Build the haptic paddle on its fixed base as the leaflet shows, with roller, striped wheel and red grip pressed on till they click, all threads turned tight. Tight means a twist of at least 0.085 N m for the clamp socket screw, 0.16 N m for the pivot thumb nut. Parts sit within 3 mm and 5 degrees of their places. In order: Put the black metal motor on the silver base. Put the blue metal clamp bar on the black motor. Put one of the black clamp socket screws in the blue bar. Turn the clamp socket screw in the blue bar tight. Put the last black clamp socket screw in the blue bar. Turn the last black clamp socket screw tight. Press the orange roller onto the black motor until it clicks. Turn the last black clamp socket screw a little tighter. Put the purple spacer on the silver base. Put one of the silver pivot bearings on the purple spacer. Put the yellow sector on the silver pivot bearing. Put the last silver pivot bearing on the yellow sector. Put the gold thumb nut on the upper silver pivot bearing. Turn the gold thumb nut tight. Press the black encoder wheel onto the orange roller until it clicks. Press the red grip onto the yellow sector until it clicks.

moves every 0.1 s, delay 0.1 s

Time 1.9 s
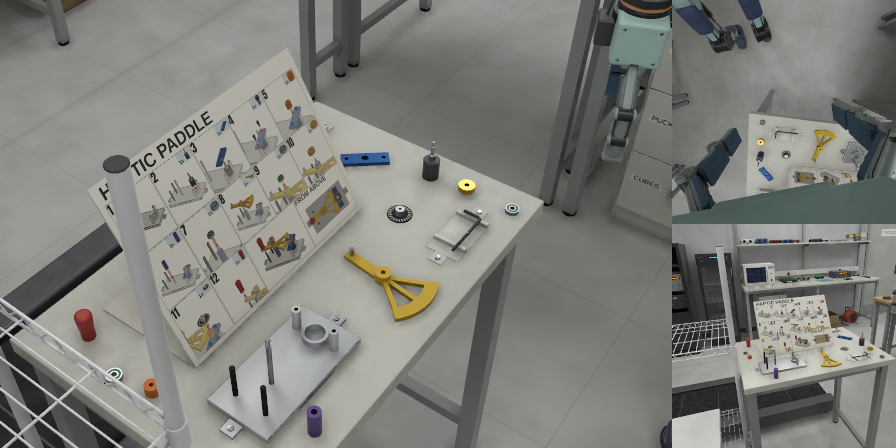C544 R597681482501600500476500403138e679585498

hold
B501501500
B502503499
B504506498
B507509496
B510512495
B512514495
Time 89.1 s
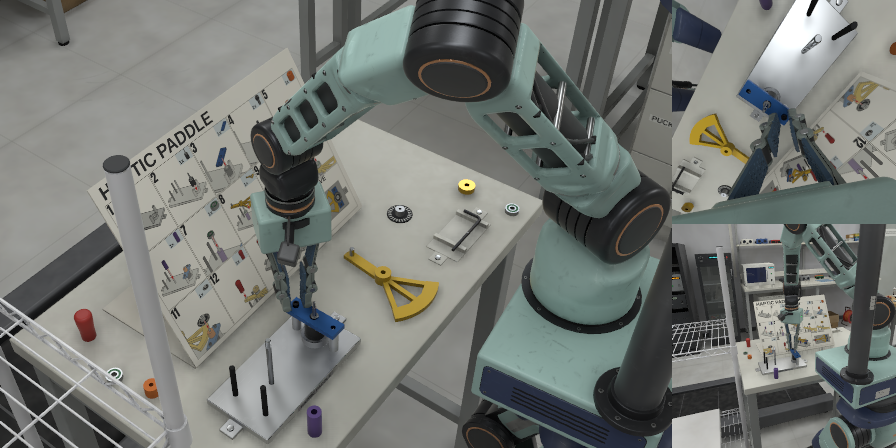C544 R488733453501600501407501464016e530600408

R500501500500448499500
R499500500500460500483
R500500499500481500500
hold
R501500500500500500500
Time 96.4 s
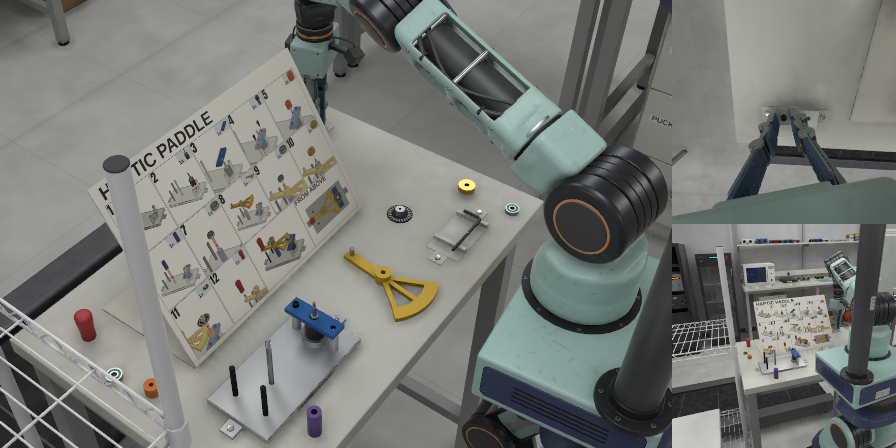C544 R495744571500600500469500405015e522642494

hold
hold
hold
hold
R500488500
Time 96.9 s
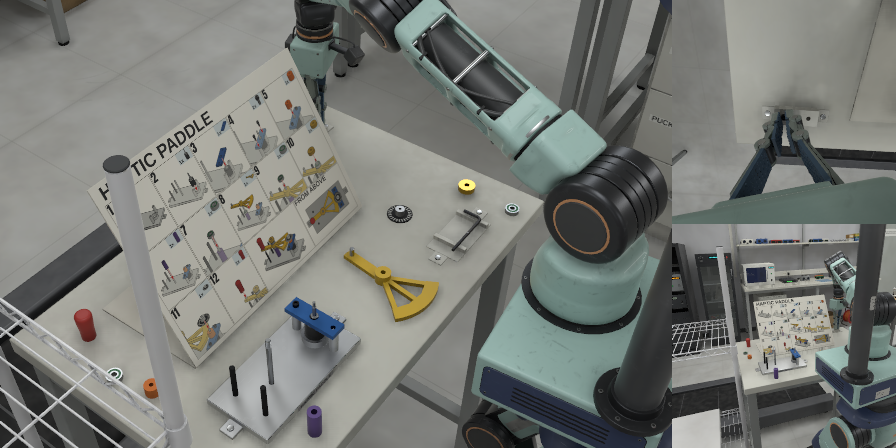C544 R495744571500600500469500405007e522642494

R501475500500498500500
R506465497500489499500e503480493
R511461494500478499500e506472490
R513459486499471500500e510463485
R514459477499469500500e512458479
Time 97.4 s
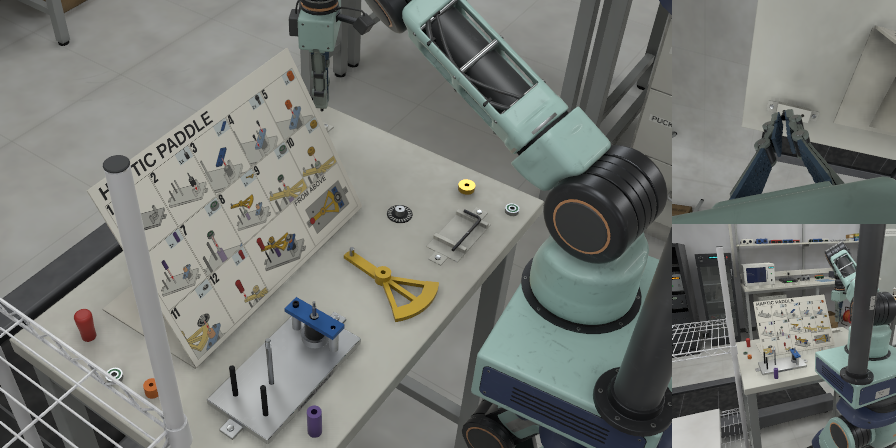C544 R498728569500600500492500400007e524633491

R514463467500468499500
R514471460500468499500
R512477455499467499500
R512482453499467499500
R510488451499468499500
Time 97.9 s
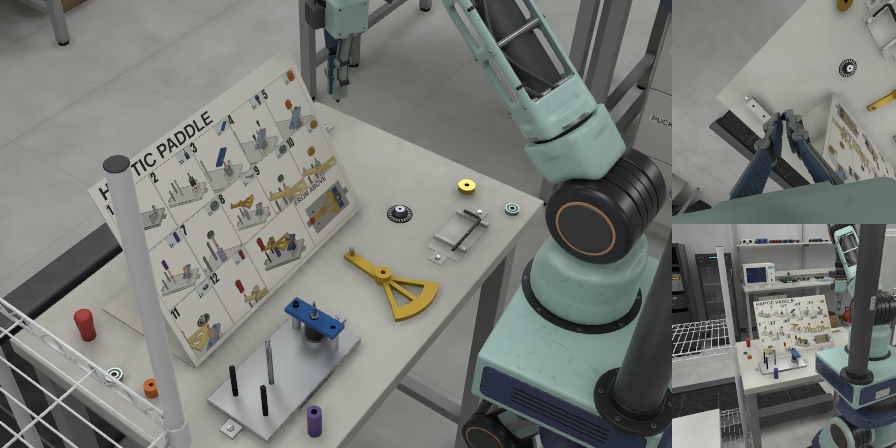C544 R505711549500600501551501414007e532608475

R508492449499468499500
R507496448499468499500
R506498448499467499500
R506500449500468499500
R505502448500468499500
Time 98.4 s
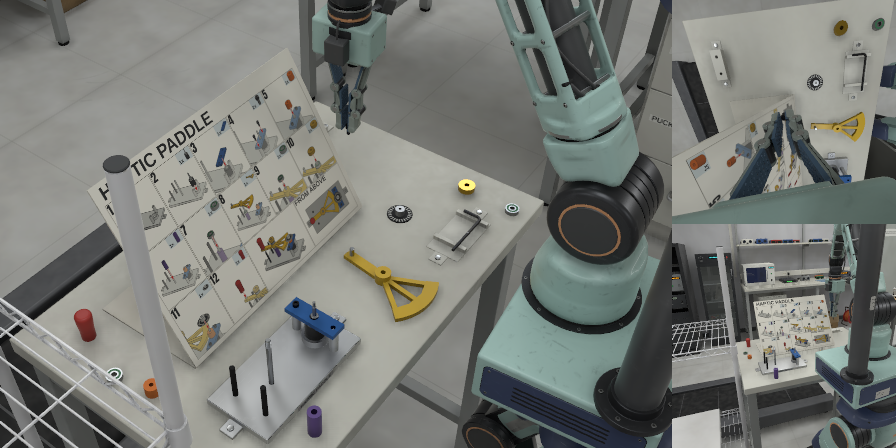C544 R509708521500600501592500460007e545592458

R504504449499468499500
R503506449499468500500
R503508448499468500500
R502508448499468499500
R501509450499469499500
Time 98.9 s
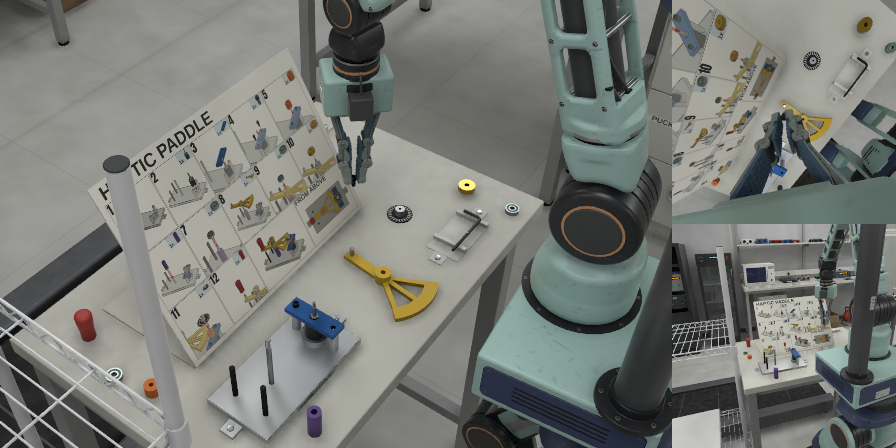C544 R510711492501600501598499520007e558585446

R500511450499468500500
R499513449499468500500
R498514449499468500500
R497515450499468500500
R495516452499470500500
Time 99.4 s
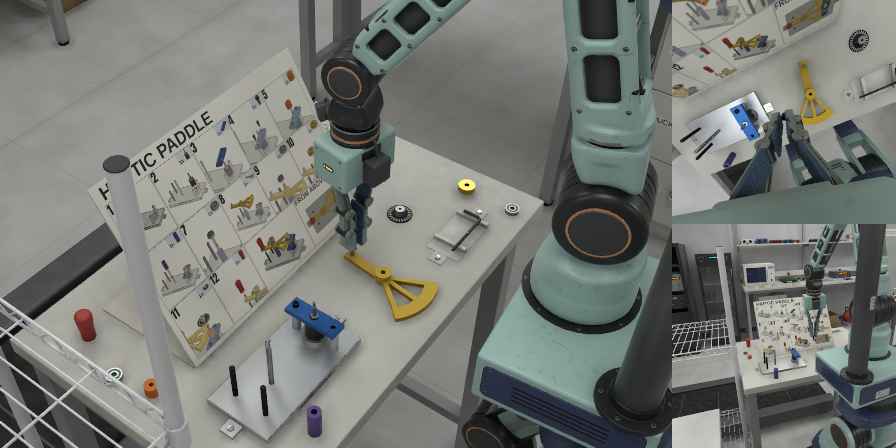C544 R509718464501600501568499573007e562583440

R492519454499477500500
R489521458499485500500e477506493
R487519469499493500500
R486514483
R491508493
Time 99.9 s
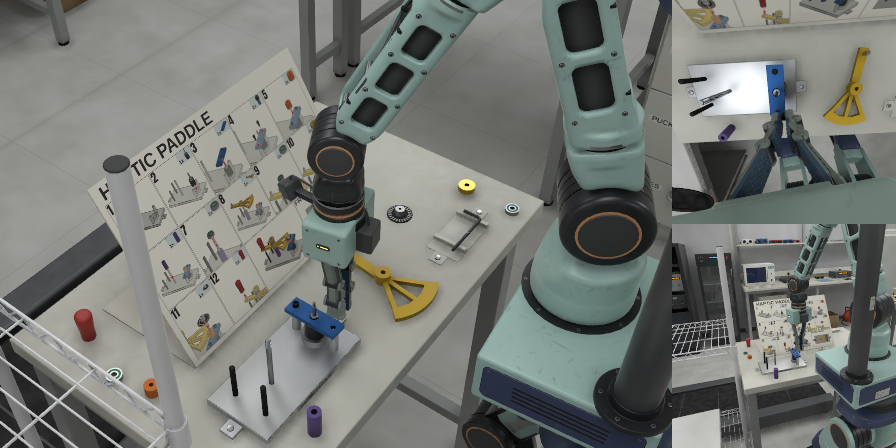C544 R503728443501600501542499591007e553585436

hold
hold
hold
hold
hold
R500505500
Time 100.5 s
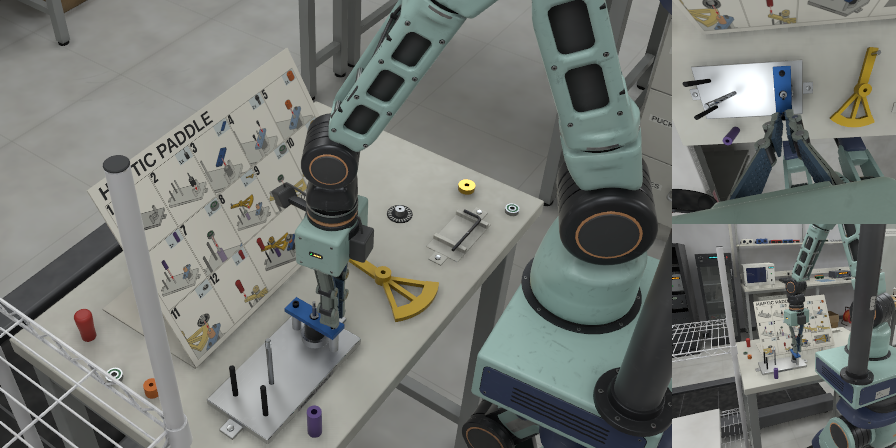C544 R502730442501600500542499591007e550586436

R500509500
R500507500
hold
hold
hold
